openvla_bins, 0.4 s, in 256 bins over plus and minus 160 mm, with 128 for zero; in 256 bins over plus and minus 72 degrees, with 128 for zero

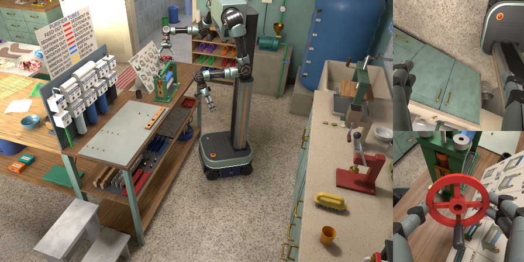R -249 -602 2539, 2 99 -14, -98 -1 -20, 82, tips 0 -52 145, 12 48 147, -12 47 147. L 104 -186 2191, 40 78 49, -13 -48 87, 126, tips 0 75 145, 12 -74 147, -12 -74 147. Base. Camera 1293, -1 -78 -62

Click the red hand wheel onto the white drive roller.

152 171 149 101 144 135 136 128 128 128 128 128 128 128 128 128 128 128 128 128 128 128 255 128 128 128 128 128 128 128 128 128 128 128 128
